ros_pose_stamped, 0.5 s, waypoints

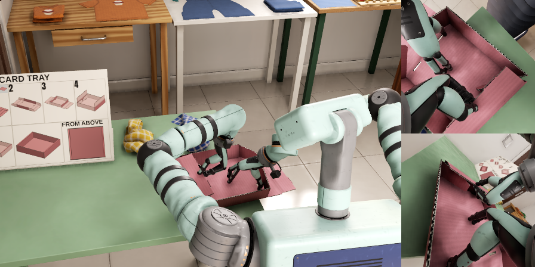R 526 57 13, 2 2 -100, 51 86 2, 81, tips 13 -7 102, 18 89 104, 3 90 105. L 540 190 55, -14 81 -57, -10 56 82, 0, tips 13 -28 103, 17 -38 104, 4 -37 105. Base. Camera -542 397 972, 81 -15 -57, -16 -99 3
right_pose: {position: {x: 0.5259, y: 0.0574, z: 0.0127}, orientation: {x: 0.263, y: 0.965, z: 0.011, w: 0.005}}
right_gripper: {position: 0.0806}
right_thumb: {thumb_x: 0.0130, thumb_y: -0.0075, thumb_z: 0.1020}
right_index: {index_x: 0.0179, index_y: 0.0890, index_z: 0.1043}
right_middle: {middle_x: 0.0031, middle_y: 0.0898, middle_z: 0.1046}
left_pose: {position: {x: 0.5396, y: 0.1901, z: 0.0553}, orientation: {x: 0.079, y: -0.882, z: -0.462, w: 0.039}}
left_gripper: {position: 0.0000}
left_thumb: {thumb_x: 0.0127, thumb_y: -0.0276, thumb_z: 0.1031}
left_index: {index_x: 0.0174, index_y: -0.0375, index_z: 0.1039}
left_middle: {middle_x: 0.0035, middle_y: -0.0372, middle_z: 0.1046}
base: {forward: 0.0000, left: 0.0000, turn_left: 0.000}

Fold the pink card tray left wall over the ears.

right_pose: {position: {x: 0.5246, y: 0.0560, z: 0.0025}, orientation: {x: 0.266, y: 0.964, z: 0.006, w: -0.001}}
right_gripper: {position: 0.0691}
right_thumb: {thumb_x: 0.0142, thumb_y: -0.0060, thumb_z: 0.1025}
right_index: {index_x: 0.0179, index_y: 0.0892, index_z: 0.1045}
right_middle: {middle_x: 0.0035, middle_y: 0.0813, middle_z: 0.1071}
left_pose: {position: {x: 0.5399, y: 0.1921, z: 0.0473}, orientation: {x: 0.079, y: -0.883, z: -0.460, w: 0.040}}
left_thumb: {thumb_x: 0.0167, thumb_y: -0.0605, thumb_z: 0.0851}
left_index: {index_x: 0.0153, index_y: -0.0228, index_z: 0.0957}
left_middle: {middle_x: 0.0055, middle_y: -0.0222, middle_z: 0.0937}
base: {forward: -0.0001, left: 0.0001, turn_left: 0.000}
